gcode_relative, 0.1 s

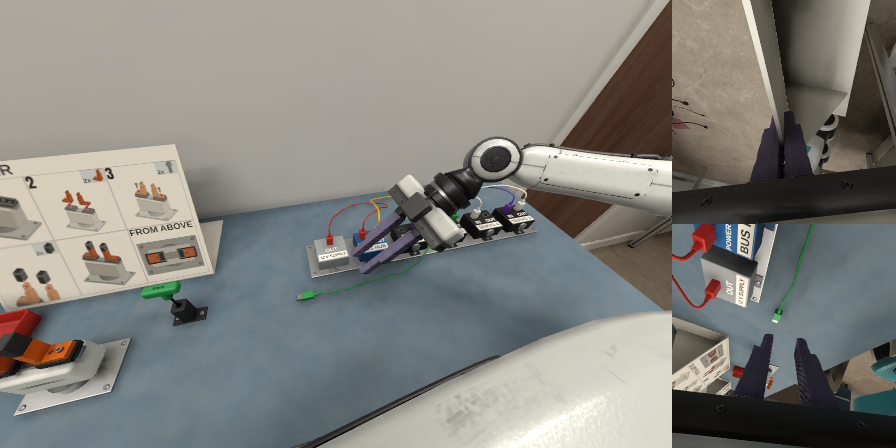R 364 -162 976, 7 70 -71, -99 -6 -15, 28. L 18 616 809, -21 -49 -85, 96 5 -27, 3. Base. Head -20 46. Camera 146 -27 1333, 65 -24 -72, -34 -94 0

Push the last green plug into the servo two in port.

T1 G91 G1 X3.8 Y10.9 Z-15.7 A2.5 B2.4 C-2.1 S27.9
T2 G91 G1 X0.0 Y0.0 Z0.0 A0.0 B0.0 C0.0 S0.4
